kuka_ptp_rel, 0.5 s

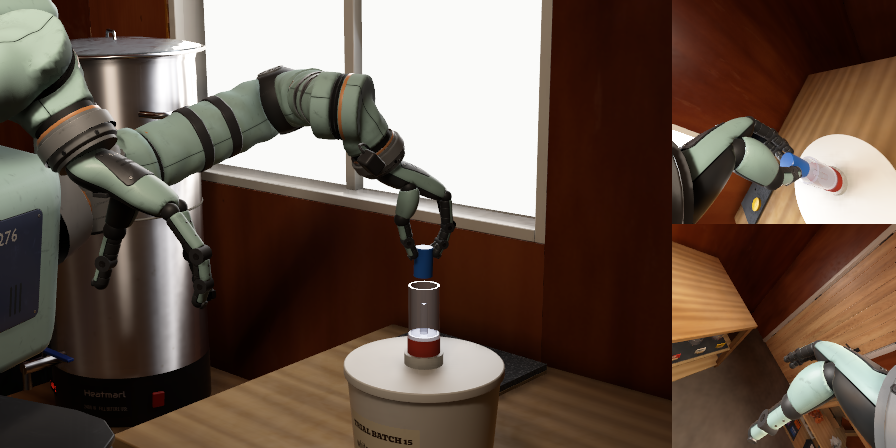R joints 113 72 -61 127 -129 116 -137, 415 -138 386, 0 0 -100, 100 0 0, 81, tips 13 -10 103, 18 89 104, 3 90 105. L joints 97 86 -69 118 114 -123 139, 490 329 303, 0 0 -100, -70 -71 0, 16, tips 13 -25 104, 18 -54 105, 4 -54 105. Torso joints 221. Base. Camera 889 -842 638, -39 89 -24, 92 40 -2

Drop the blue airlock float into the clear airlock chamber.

L: PTP_REL {A1 -0.95, A2 0.27, A3 0.03, A4 0.60, A5 -1.31, A6 1.01, A7 -0.10}
L: GRIP(1.5)
